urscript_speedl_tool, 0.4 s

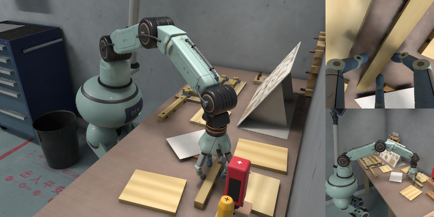R 143 595 664, 0 100 0, -89 0 45, 54, tips 0 -35 146, 30 17 146, -30 18 146. Base. Camera 620, -1 48 87, 100 2 0

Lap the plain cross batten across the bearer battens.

speedl(in_tool([0.000, 0.000, 0.000, 0.00, 0.00, 0.00]), a=5)
rq_move(213)
set_thumb([0.000, 0.043, 0.000])
set_index([-0.035, -0.020, 0.000])
set_middle([0.036, -0.021, 0.000])
set_base([0.000, 0.000, 0.000])
